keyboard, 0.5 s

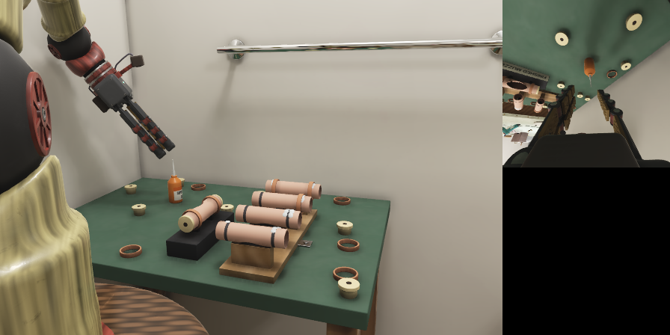R -206 191 947, 58 80 13, -21 -1 98, 49. Camera 336, -1 26 97, 100 2 0

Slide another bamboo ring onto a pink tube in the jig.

> d27 r24 w42 i3 e32 j19
